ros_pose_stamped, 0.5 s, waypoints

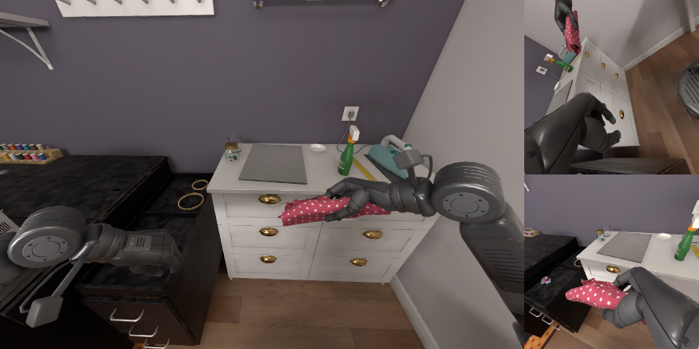R 460 -138 383, -6 66 -75, 100 9 0, 26, tips 17 28 125, 21 66 126, 4 72 127, -13 61 122, -28 67 110. L 370 246 264, 16 6 -99, -34 94 0, 5, tips 15 -32 124, 16 -62 126, 6 -44 74, -10 -40 66, -21 -39 59. Base. Camera 152 4 683, 84 4 -54, 4 -100 -1
right_pose: {position: {x: 0.4598, y: -0.1376, z: 0.3834}, orientation: {x: -0.633, y: -0.690, z: -0.238, w: 0.260}}
right_gripper: {position: 0.0257}
right_thumb: {thumb_x: 0.0168, thumb_y: 0.0280, thumb_z: 0.1246}
right_index: {index_x: 0.0211, index_y: 0.0657, index_z: 0.1257}
right_middle: {middle_x: 0.0038, middle_y: 0.0716, middle_z: 0.1266}
right_ring: {ring_x: -0.0128, ring_y: 0.0614, ring_z: 0.1220}
right_little: {little_x: -0.0276, little_y: 0.0675, little_z: 0.1103}
left_pose: {position: {x: 0.3696, y: 0.2460, z: 0.2642}, orientation: {x: -0.173, y: 0.981, z: 0.015, w: 0.085}}
left_gripper: {position: 0.0054}
left_thumb: {thumb_x: 0.0152, thumb_y: -0.0322, thumb_z: 0.1242}
left_index: {index_x: 0.0159, index_y: -0.0616, index_z: 0.1260}
left_middle: {middle_x: 0.0061, middle_y: -0.0436, middle_z: 0.0742}
left_ring: {ring_x: -0.0100, ring_y: -0.0403, ring_z: 0.0657}
left_little: {little_x: -0.0211, little_y: -0.0393, little_z: 0.0594}
base: {forward: 0.0000, left: 0.0000, turn_left: 0.000}

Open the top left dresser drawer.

right_pose: {position: {x: 0.4601, y: -0.1397, z: 0.3838}, orientation: {x: -0.626, y: -0.682, z: -0.254, w: 0.279}}
right_gripper: {position: 0.0227}
right_thumb: {thumb_x: 0.0175, thumb_y: 0.0301, thumb_z: 0.1243}
right_index: {index_x: 0.0211, index_y: 0.0644, index_z: 0.1254}
right_middle: {middle_x: 0.0038, middle_y: 0.0691, middle_z: 0.1261}
right_ring: {ring_x: -0.0128, ring_y: 0.0612, ring_z: 0.1219}
right_little: {little_x: -0.0275, little_y: 0.0674, little_z: 0.1103}
left_pose: {position: {x: 0.3696, y: 0.2459, z: 0.2641}, orientation: {x: -0.173, y: 0.981, z: 0.015, w: 0.085}}
left_gripper: {position: 0.0056}
left_thumb: {thumb_x: 0.0152, thumb_y: -0.0316, thumb_z: 0.1248}
left_index: {index_x: 0.0153, index_y: -0.0619, index_z: 0.1252}
left_middle: {middle_x: 0.0063, middle_y: -0.0435, middle_z: 0.0742}
left_ring: {ring_x: -0.0101, ring_y: -0.0403, ring_z: 0.0655}
left_little: {little_x: -0.0208, little_y: -0.0393, little_z: 0.0596}
base: {forward: -0.0001, left: 0.0000, turn_left: 0.000}
